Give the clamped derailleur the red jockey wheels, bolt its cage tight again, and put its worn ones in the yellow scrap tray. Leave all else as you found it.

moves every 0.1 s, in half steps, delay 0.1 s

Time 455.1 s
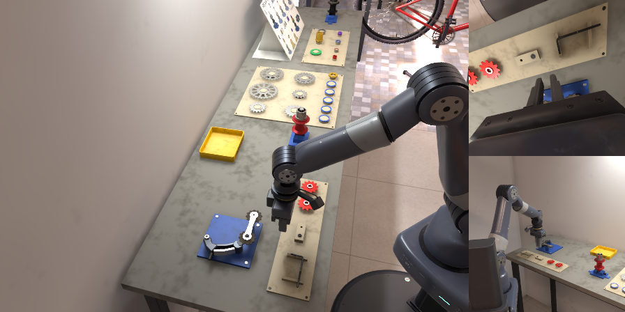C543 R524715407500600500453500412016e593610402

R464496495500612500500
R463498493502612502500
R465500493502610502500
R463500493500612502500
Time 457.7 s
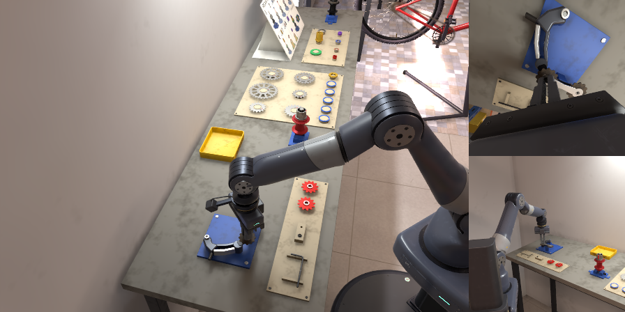C543 R500719402500600500430500571007e576623401

R502500500498378498500
R502500502498378498500
R502500502500380500500
R502500502500382500500
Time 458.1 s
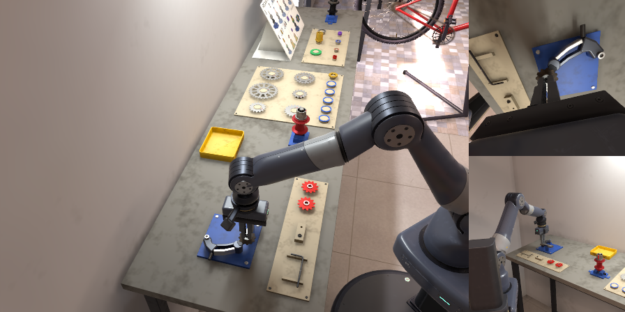C543 R501719402500600500401500489006e576623401

R502500502500380498500
R502500502500378498500
R502500502500380500500
R500500500500380500500
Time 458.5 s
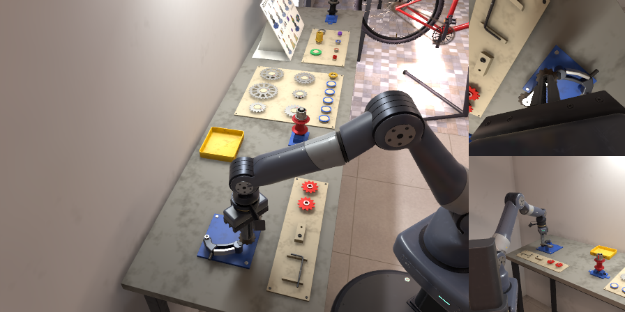C543 R501719402500600500437500422006e576623401

R500500500500380498500
R500500500500378498500
R500500500498378498500
R500500500498380500500
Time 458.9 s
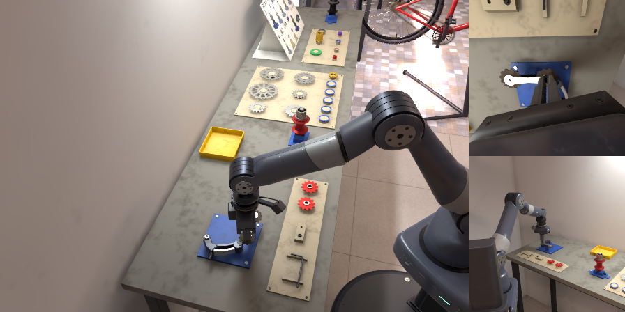C543 R501719402500600500521500402006e576623401

R500500500498380500500
R500500500500380500500
R500500500500380500500
R502498500500378500500
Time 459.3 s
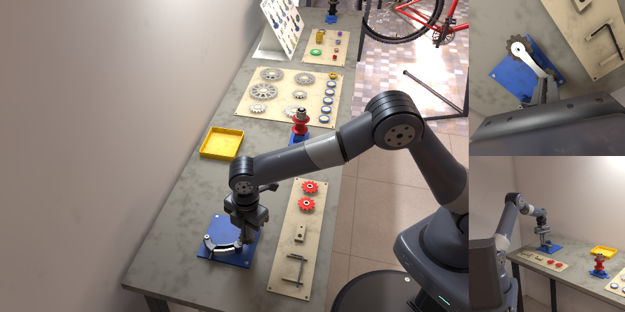C543 R501719403500600500590500456006e576623401

R502500500500380500500
R502500500498378498500
R502500500498380498500
R502500500500380500500
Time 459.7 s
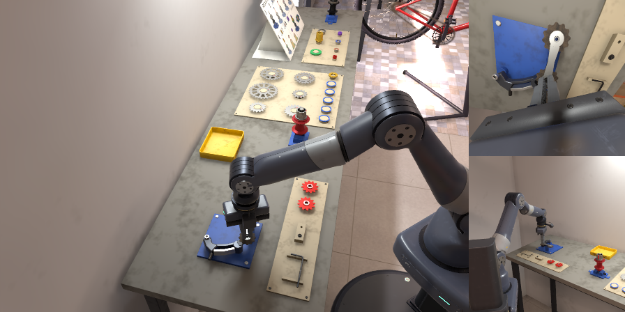C543 R501719403500600500585500552006e576623401

R502500500500378500500
R502500500500388498510
R502500500500432498500
R502500500500472500500
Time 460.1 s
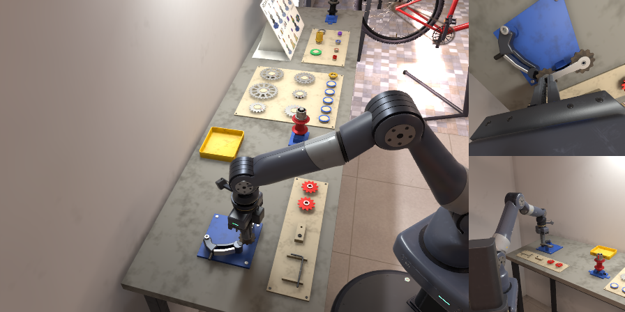C543 R501719403500600501530499595014e576623400

hold
R502496500500508500500
R502498500500552500500
R502498500500596502500
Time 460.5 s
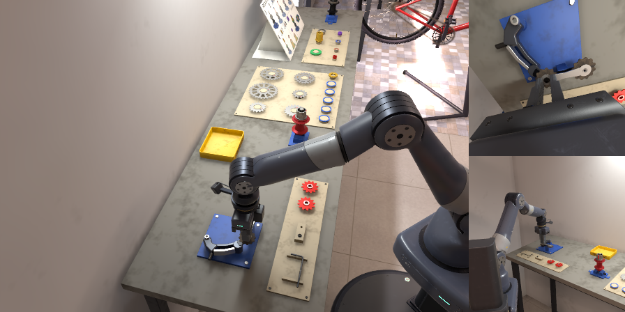C543 R501719402500600500540499592016e576623401

R500498500500616502500
R502498500500618502500
R502500500500620500500
R502498500500620500500
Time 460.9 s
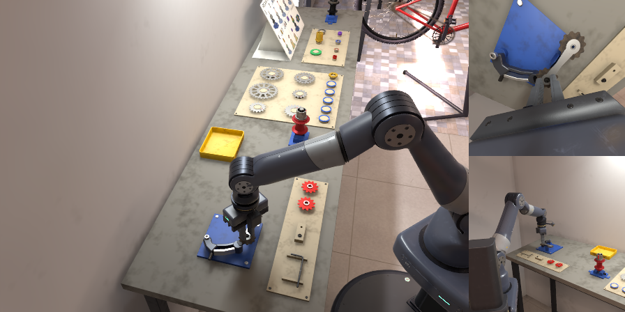C543 R501719402500600500592500539016e576623401

R502500500502620500500
R502498500502622502500
R502498500502620502500
R502498500500620502500
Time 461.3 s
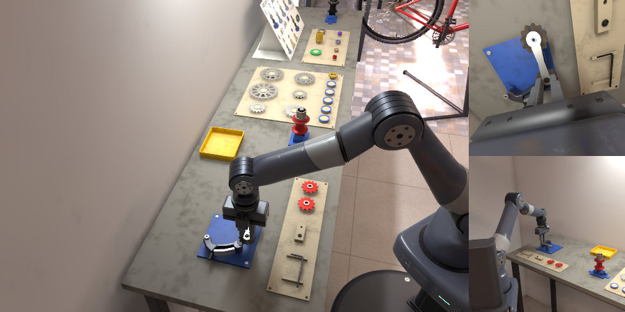C543 R501719402500600500582501443016e576623401

R502500500500620500500
R502498500500620500500
R500498500500620502500
R500498500500620502500
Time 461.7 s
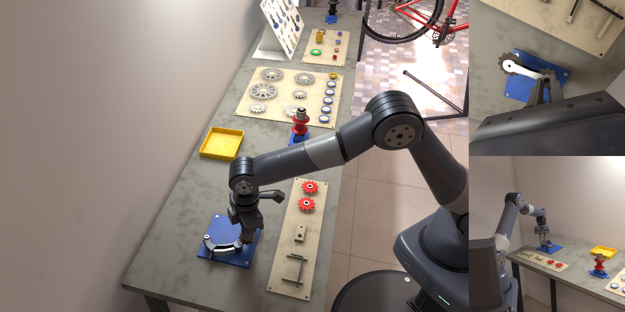C543 R501719402500600500507500400016e576623401

R502500500500620500500
R502500500500620500500
R502498500502620502500
R502498500502620502500
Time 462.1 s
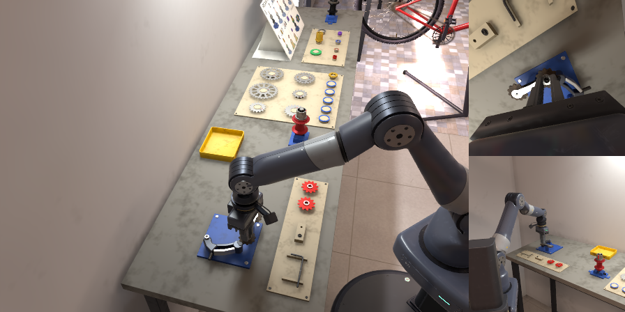C543 R501719402500600500435500424016e576623401

R502498500500622502500
R502500502500622500500
R502498502500620500500
R502498500502620502500
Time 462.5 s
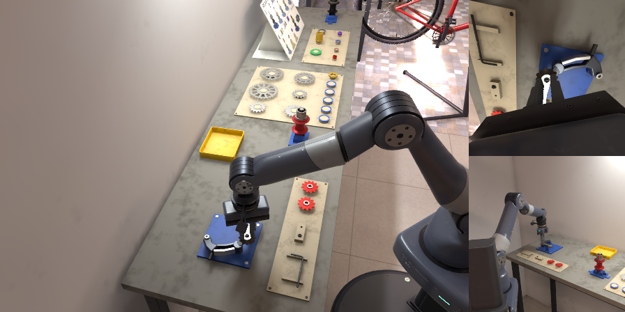C543 R501719403500600500401500516016e576623401

R502498500502620502500
R502498500500620502500
R502500500500620502500
R502498500500610500484
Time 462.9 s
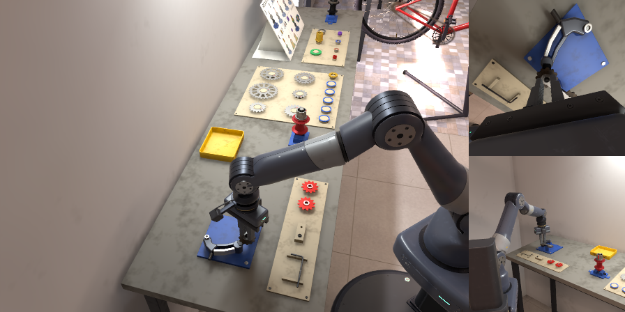C543 R501719403500600500441500580016e576623401

R502498500500572500500
hold
hold
hold
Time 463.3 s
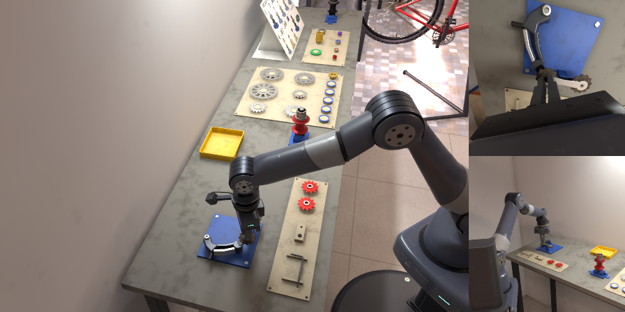C543 R501719402500600500480500598007e576623401

hold
R500500500500450500500
R500500500500402500500
R500500500500382500500
R502500500500380500500
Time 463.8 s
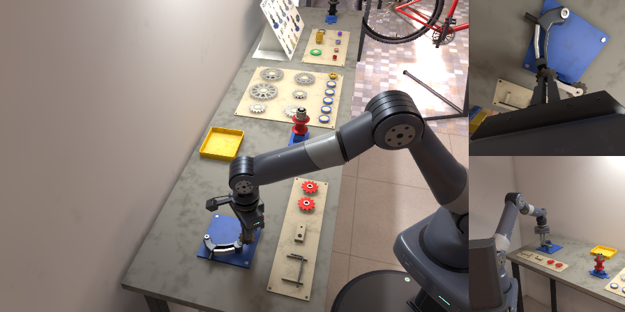C543 R501719403500600500438500578007e576623401

R502500500500380500500
R502500500500380498500
R502500500500378498500
R502500500498380498500
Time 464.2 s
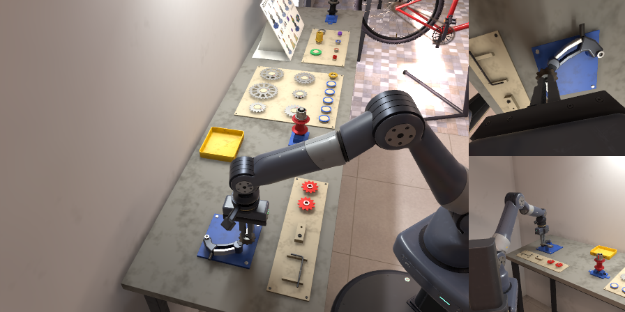C543 R501719403500600501401500489007e576623400

R502500500498380498500
R502500500498380498500
R502500500500378500500
R502500500500380500500
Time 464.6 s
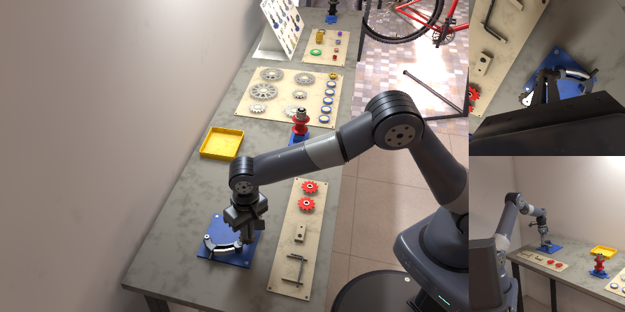C543 R501719402500600500446500416006e576623401

R502500500500380498500
R502500500500378498500
R502500500500380498500
R502498500498380498500
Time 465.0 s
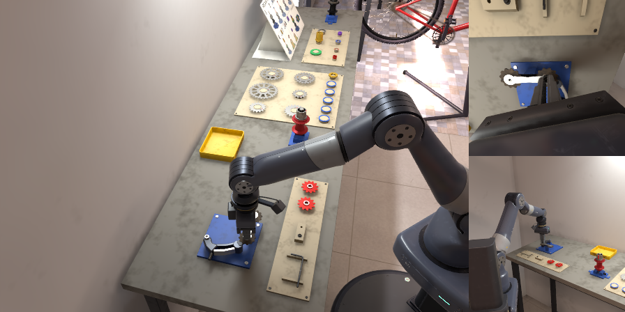C543 R501719402500600500522500402006e576623401

R502500500498380498500
R502500500500378500500
R502500500500378500500
R502500500500380500500
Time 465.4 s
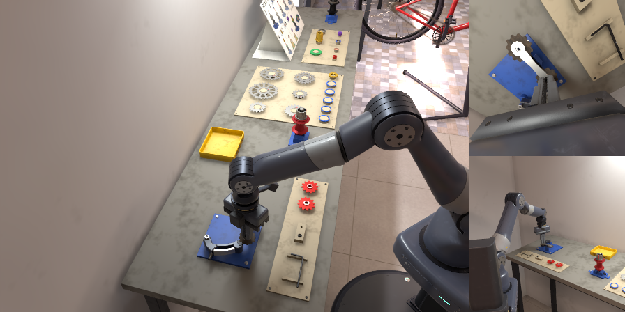C543 R501719402500600500590500456006e576623401

R502500500498382500500
R502500500498380498500
R502500500500380498500
R502500500500380500500
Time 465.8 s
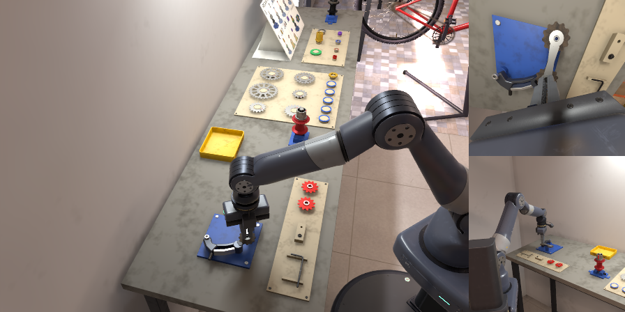C543 R501719402500600500585500552006e576623401

R502500500500378500500
R502500500500388500510
R502500500500430498500
R502500500500474498500
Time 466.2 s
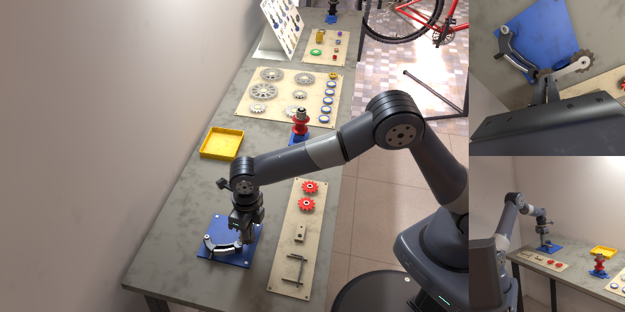C543 R501719402500600500530500595014e576623400

hold
R500496500500508502500
R500498500500550502500
R502498500500596502500
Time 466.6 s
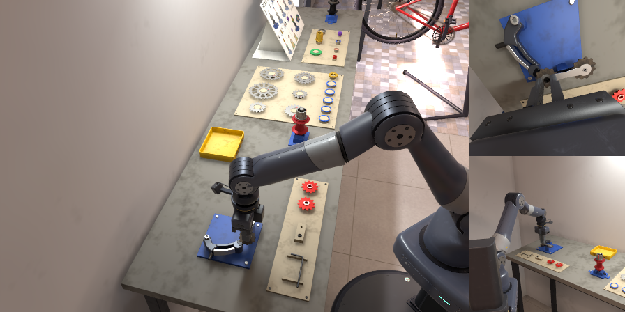C543 R501719402500600500539500592016e576623400

R502498502500616500500
R502498502500620500500
R502500500500622502500
R502498500502620502500
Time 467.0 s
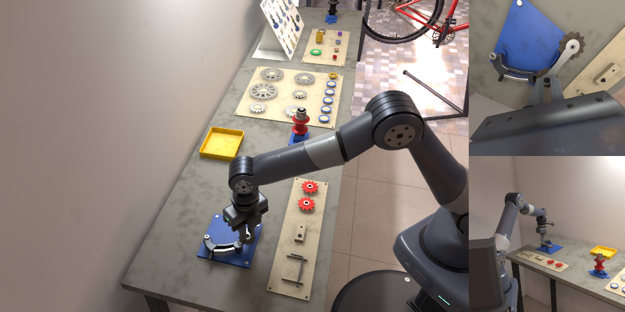C543 R501719403500600500596500528016e576623401

R502498500502620500500
R502500500500620500500
R500500500500620502500
R502498500500622502500
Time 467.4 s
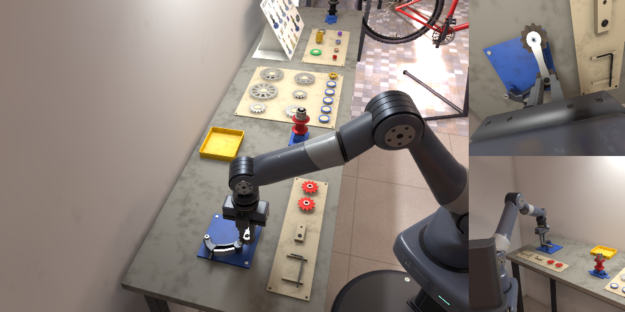C543 R501719403500600500582500443016e576623401

R502498500500620500500
R502498500500620500500
R502498500502622500500
R502498500502620502500
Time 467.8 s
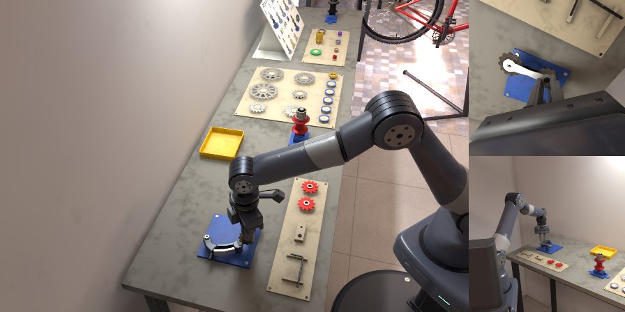C543 R501719402500600500517500401016e576623401

R500498500502620502500
R502498500500622502500
R502500500500620502500
R502500500500620502500
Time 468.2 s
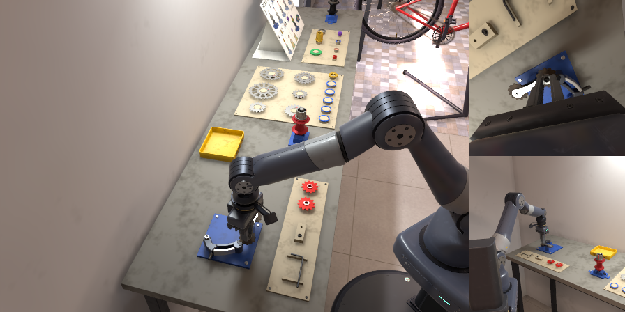C543 R501719402500600500434500425016e576623401

R502500500500622500500
R502498500500620500500
R502498500500620502500
R502498500502620502500
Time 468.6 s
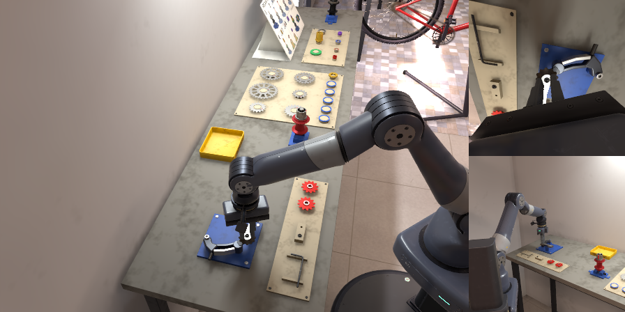C543 R501719402500600500400500504016e576623401

R502498500502620500500
R500498500500620500500
R500498500500618502500
R502498502502614502484
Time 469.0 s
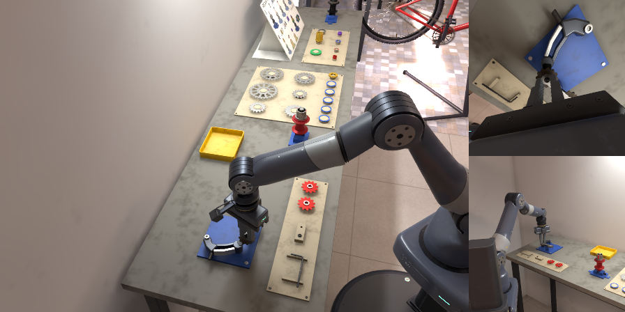C543 R500719402500600500450500587016e576623401

R502498500502570500500
R502500500500526500500
hold
hold
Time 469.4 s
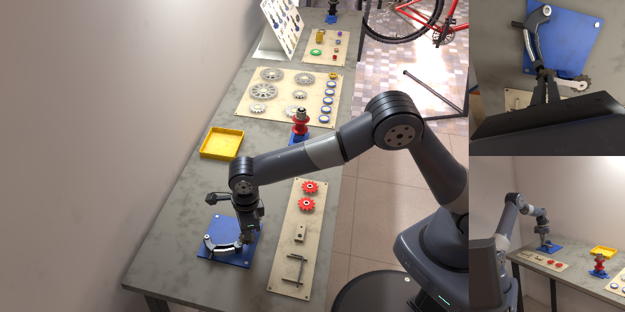C543 R501719402500600500480500598007e576623401

hold
R502500500500450500500
R502500500500400500500
R502500500500380500500
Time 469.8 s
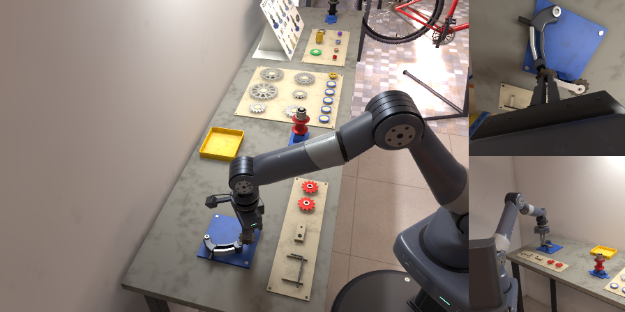C543 R501719402500600500446500584007e576623401

R502500500498382500500
R502500500498382498500
R502500500500382498500
R502500500500378500500
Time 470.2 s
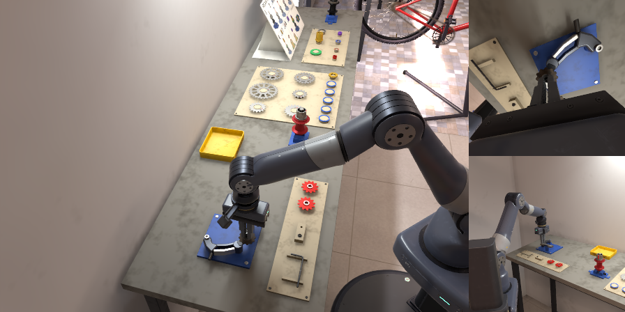C543 R501719402500600500400500501007e576623401

R502500500498378500500
R502500500500378498500
R502500500500380498500
R502500500500382498500
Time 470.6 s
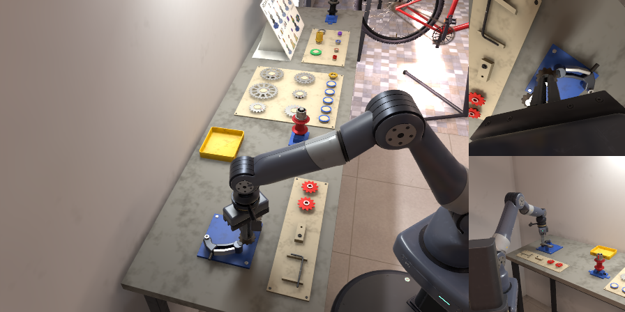C543 R501719402500600500429500429007e576623401

R502500500500380498500
R502500500500378498500
R502500500500378498500
R502500500500378498500
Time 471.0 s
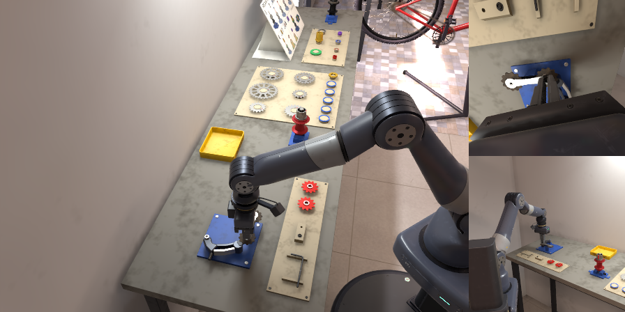C543 R501719402500600500511500401007e576623401

R502500500498380498500
R502500500498380498500
R500500500500382500500
R500500500500380500500
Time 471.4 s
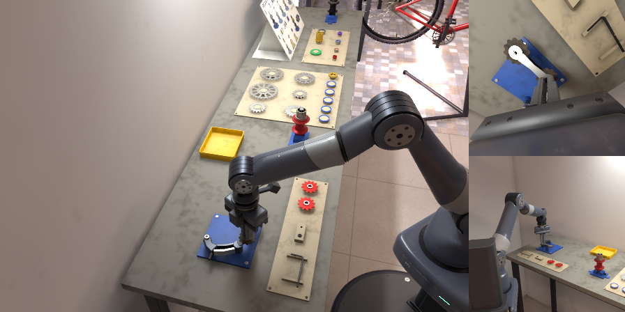C543 R501719403500600500584500446006e576623401

R502500500498380500500
R502500500498380500500
R502500500500380500500
R502500500500380500500
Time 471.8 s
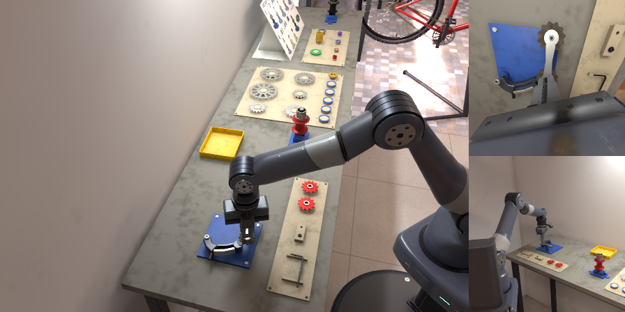C543 R501719403500600500595500532006e576623401

R502500500500378498500
R502500500500380498500
R502500500498388498510
R502500500498430500500
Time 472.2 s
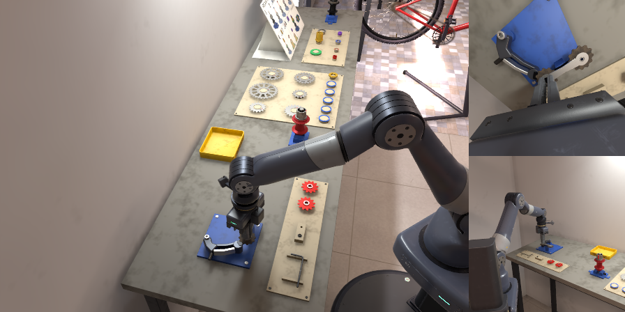C543 R501719403500600500530500595013e576623401

R502500500500474500500
hold
R502498500500508500500
R502498500500550502500
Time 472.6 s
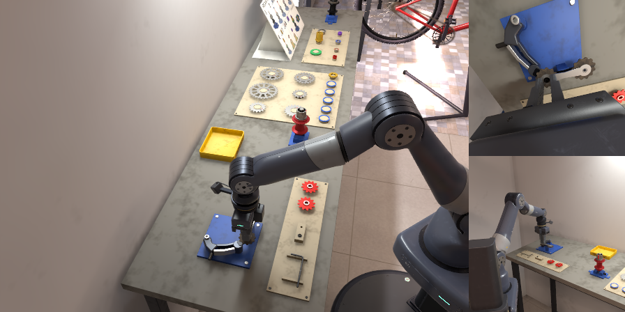C543 R501719402500600500532500595016e576623401

R500498500500596502500
R500498500500616500500
R502498500500620500500
R502498500502620500500
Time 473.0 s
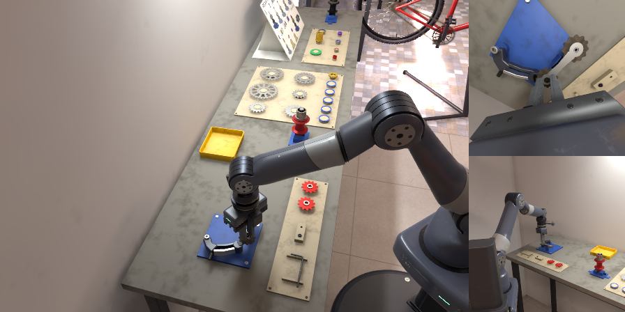C543 R501719402500600500587500549016e576623401

R502498500502620502500
R502500500500618502500
R502498500500620502500
R502498500500620500500
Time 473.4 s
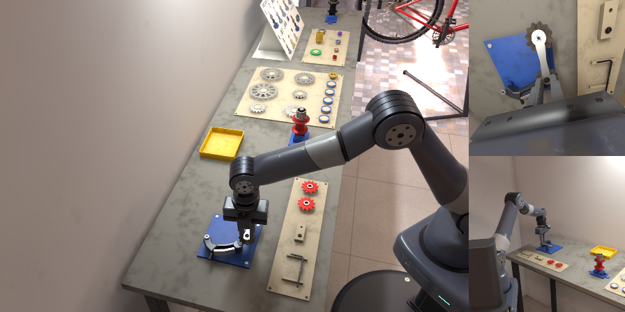C543 R501719402500600500593500462016e576623401

R502498500500620500500
R502500500500620500500
R502500500502620500500
R502498500502620500500
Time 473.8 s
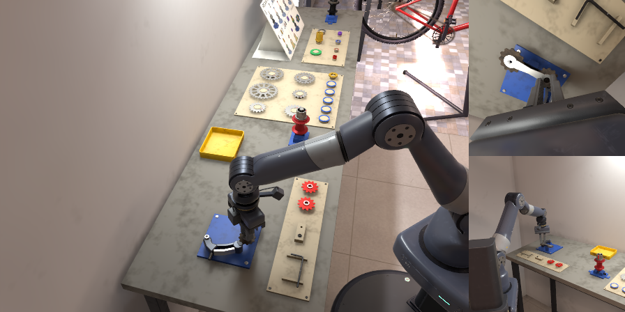C543 R501719402500600500518500402016e576623401

R500498500500622502500
R500498502500620502500
R502498502500620502500
R502498500502622502500
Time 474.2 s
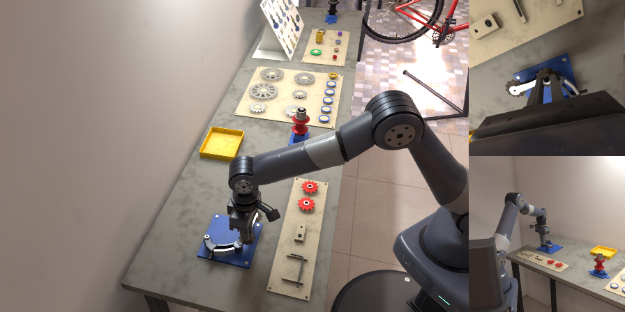C543 R501719403500600500434500425016e576623401

R502498500502620500500
R502500500500618500500
R502500500500618502500
R502498500500620502500
